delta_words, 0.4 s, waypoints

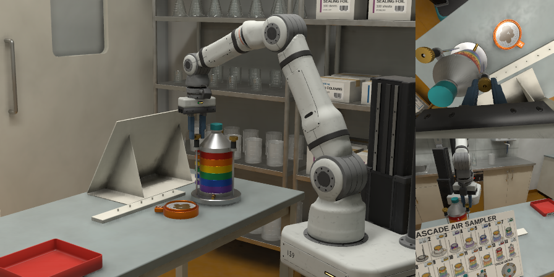R -33 402 1982, -1 100 0, -90 -1 -44, 24. Base. Camera 621, 0 20 98, 100 0 0

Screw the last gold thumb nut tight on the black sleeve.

R left 1 tipnear 1 cw 55 close 9 B500500500
